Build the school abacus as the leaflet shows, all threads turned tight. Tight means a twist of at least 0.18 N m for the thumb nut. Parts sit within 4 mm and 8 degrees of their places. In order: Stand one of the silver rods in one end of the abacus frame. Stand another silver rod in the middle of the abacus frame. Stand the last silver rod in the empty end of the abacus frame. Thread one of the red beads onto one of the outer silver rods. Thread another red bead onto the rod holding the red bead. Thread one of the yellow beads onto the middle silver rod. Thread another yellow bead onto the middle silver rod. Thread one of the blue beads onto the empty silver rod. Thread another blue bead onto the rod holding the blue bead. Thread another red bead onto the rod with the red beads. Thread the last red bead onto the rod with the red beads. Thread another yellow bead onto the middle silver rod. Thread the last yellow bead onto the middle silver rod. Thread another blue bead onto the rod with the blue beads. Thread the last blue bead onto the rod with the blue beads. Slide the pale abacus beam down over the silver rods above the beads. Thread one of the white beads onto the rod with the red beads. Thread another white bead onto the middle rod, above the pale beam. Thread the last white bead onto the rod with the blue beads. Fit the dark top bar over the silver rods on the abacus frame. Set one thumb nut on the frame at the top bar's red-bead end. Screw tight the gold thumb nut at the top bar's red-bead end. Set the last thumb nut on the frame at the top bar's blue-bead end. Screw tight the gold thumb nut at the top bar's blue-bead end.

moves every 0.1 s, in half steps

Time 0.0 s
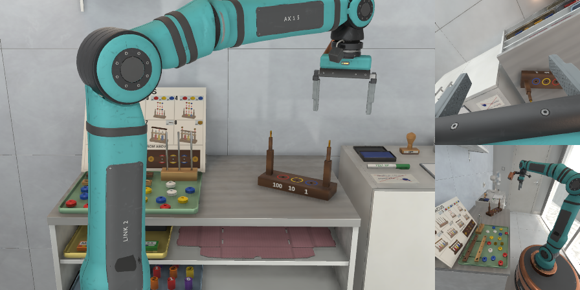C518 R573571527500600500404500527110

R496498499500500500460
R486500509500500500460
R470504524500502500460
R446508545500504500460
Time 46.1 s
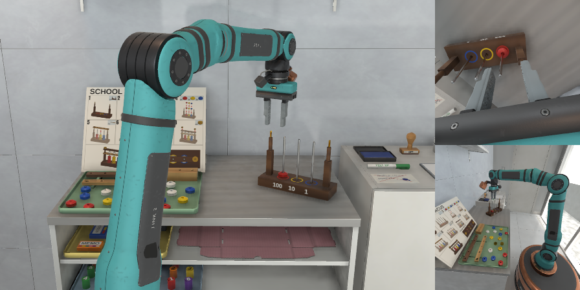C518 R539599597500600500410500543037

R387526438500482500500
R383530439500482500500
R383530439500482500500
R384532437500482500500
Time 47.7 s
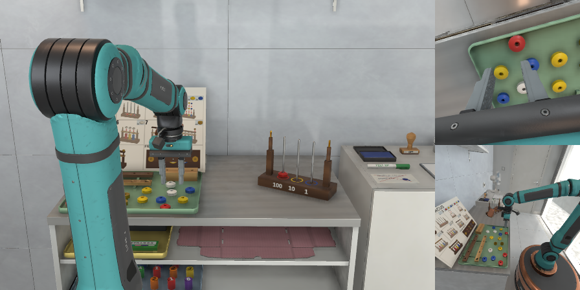C518 R466632557501600500400501502037

R471566483
R486540490
hold
hold
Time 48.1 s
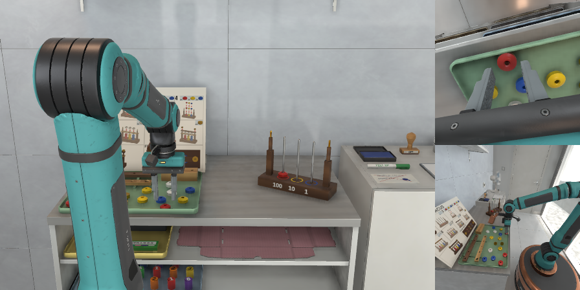C518 R463641555500600500400500500037

hold
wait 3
R502498499
hold
hold
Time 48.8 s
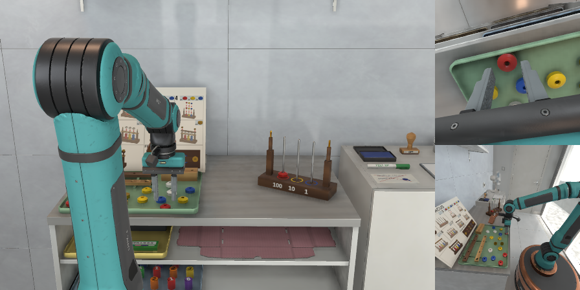C518 R463641555500600500400500501037

hold
R500508500
R500520502
R500530502
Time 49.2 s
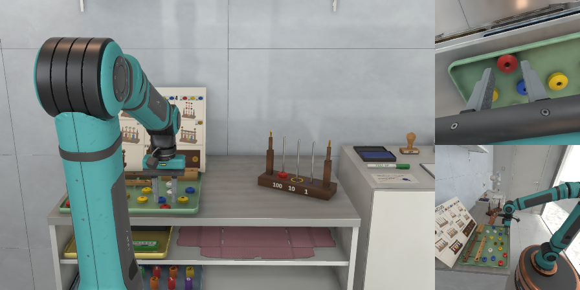C518 R463643556500600500400500501037

R498532500
R499526498
R499518498
R500510498
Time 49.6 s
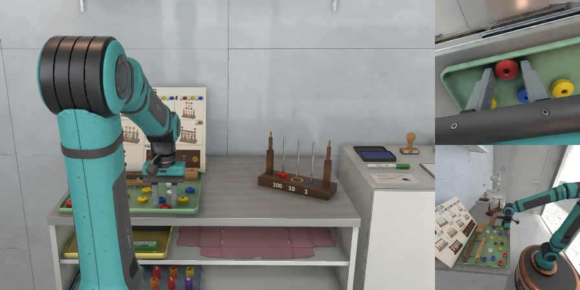C518 R463648556500600500400500501037

hold
hold
hold
R500498500500498500462
hold
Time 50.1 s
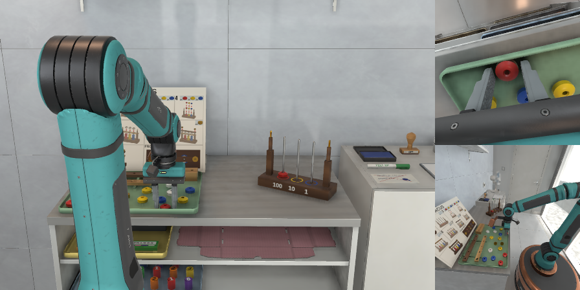C518 R463648556500600500400500500029

hold
hold
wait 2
R500478498
R502456499500502500500
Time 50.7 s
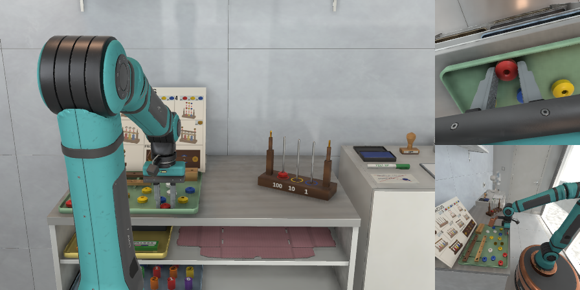C518 R463647556500600500400500500028

R513426505502506500500
R530410513500508500500
R553404527500512500500
R571410538500516500500
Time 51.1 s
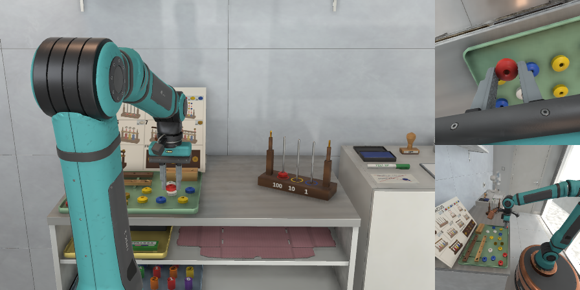C518 R468632559499600500400499505028

R588422546500518498500
R597430550500520498500
R602438553500518498500
R604440554500520498500
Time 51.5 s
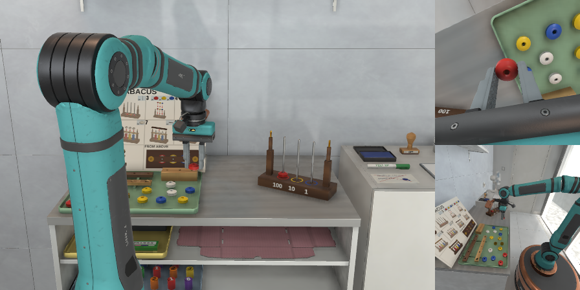C518 R485620568499600500401499516028

R604444554500518498500
R606446554500520498500
R606450556500518500500
R608452557500518500500
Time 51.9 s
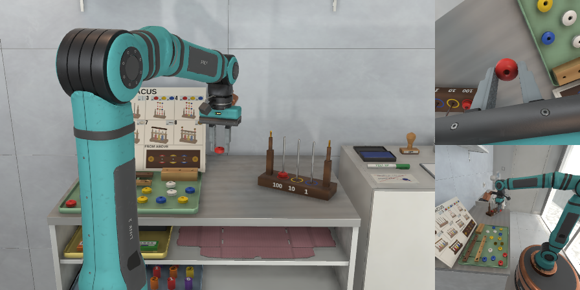C518 R503611578499600500404499528028

R608454557500518498500
R608454557500520498500
R608456557500520498500
R610458557500518500500
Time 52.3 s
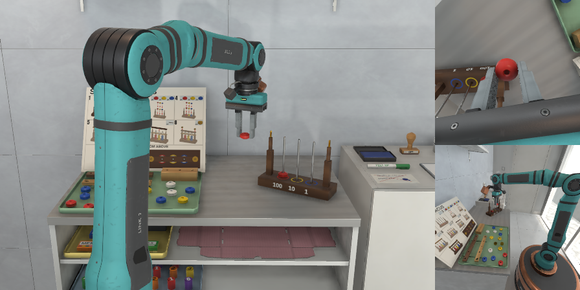C518 R522604588500600500408500539028

R610464557498518500500
R610468557500518498500
R608474557500516498500
R602480553500514498500
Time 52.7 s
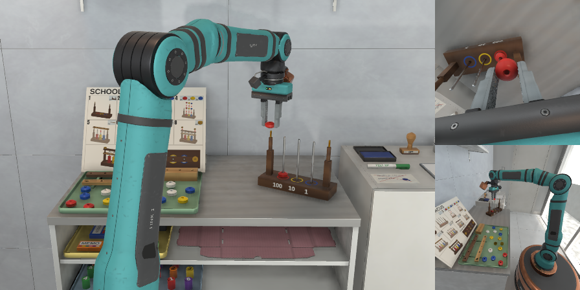C518 R540599598500600500412500548028

R584492543
R560502531
R531504516500502500500
hold
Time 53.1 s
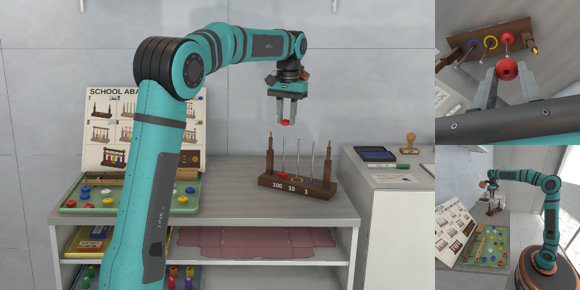C518 R551599603500600500414500550028

R502498500
hold
hold
R496516499
R494534499
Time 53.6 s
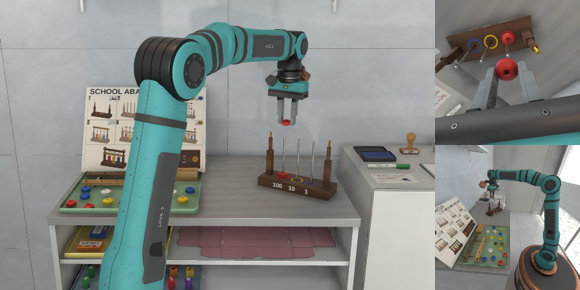C518 R551600603500600500414500551028

R494546499
R496546499
R498540500
R498540500
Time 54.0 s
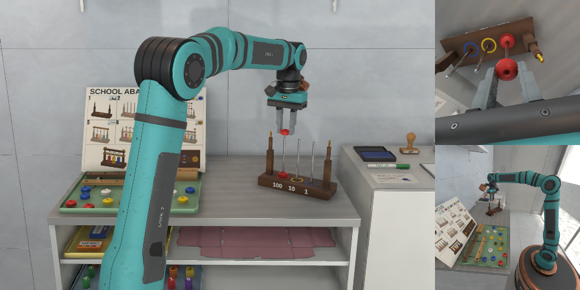C518 R550608603500600500414500551028

R498546500
R499554498
R499562498
R499562498
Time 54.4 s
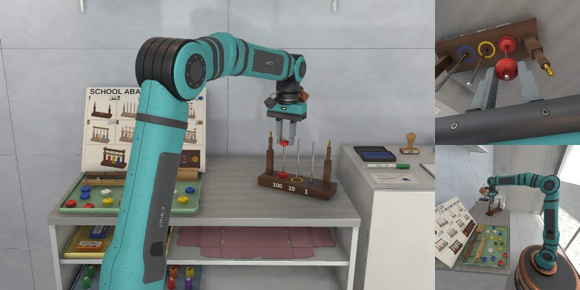C518 R551617604500600500414500551028

R496552499
R496538499500500498510
R496520499500500498509
hold
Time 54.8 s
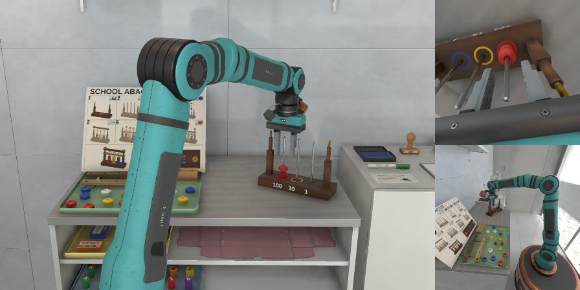C518 R550625604500600500414500551037

hold
hold
hold
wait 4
R497474497
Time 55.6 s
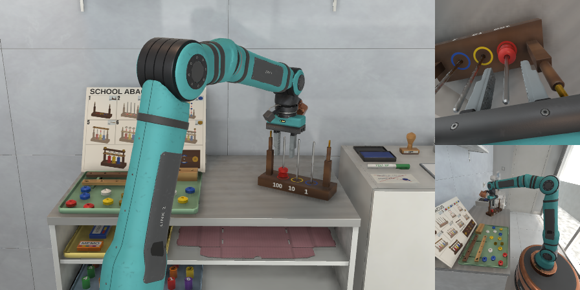C518 R550625604500600500414500551037

R497448497
R497410497
R497386497
R492378492
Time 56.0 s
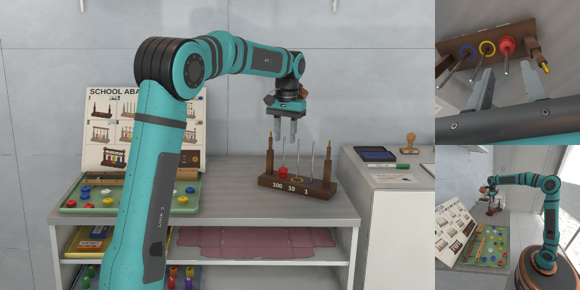C518 R550611603500600500414500551037

R483384484
R466412471
R445444462500502500500
R419486454
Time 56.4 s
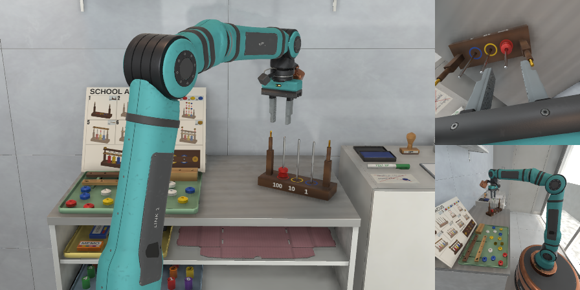C518 R544597599500600500414500551037

R398518447
R388542444
R386556446
R387564450500502500500
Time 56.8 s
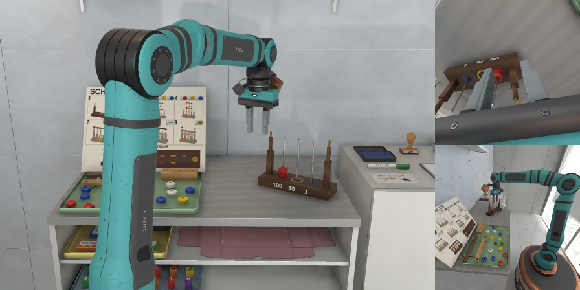C518 R526604590501600500414501551037

R386568452
R388570452
R390570453500502502500
R390572453
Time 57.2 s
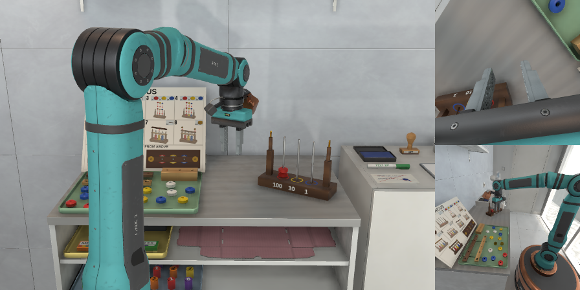C518 R507617582501600500415501553037

R390572453
R390572453502502500500
R390572453
R392570453
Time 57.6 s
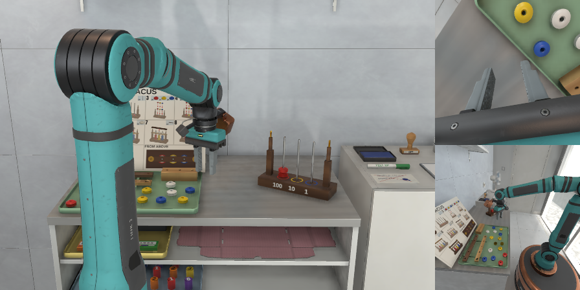C518 R488630574501600500415501553037

R397568457500502502500
R418560464
R441548473
R467530484
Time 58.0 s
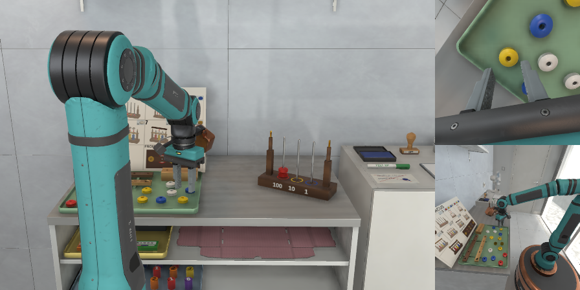C518 R475640568500600500416500554037

hold
hold
hold
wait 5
R502508499
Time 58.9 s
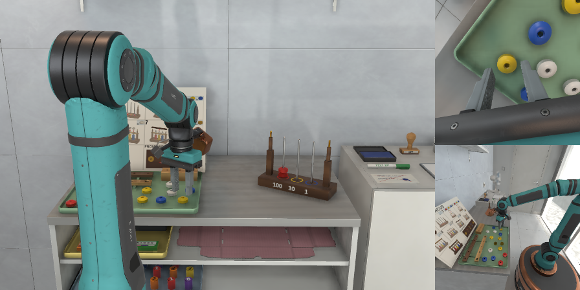C518 R474641568500600500416500554037

R502520499
R502530499
R500532498
R500526498
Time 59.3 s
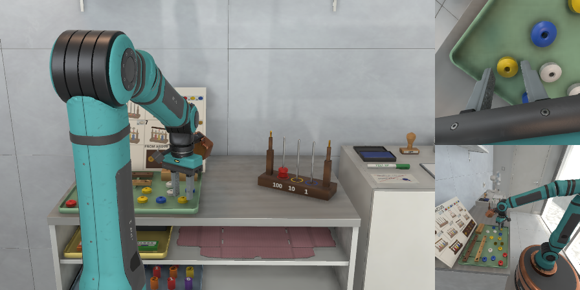C518 R474645568500600500416500554037

R500518500
R500510500
hold
hold
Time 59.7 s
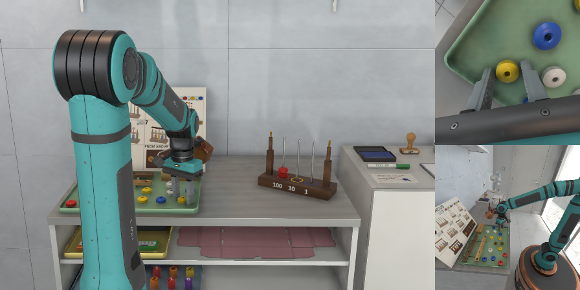C518 R474648568500600500416500554037

R499498498500500500462
hold
hold
hold
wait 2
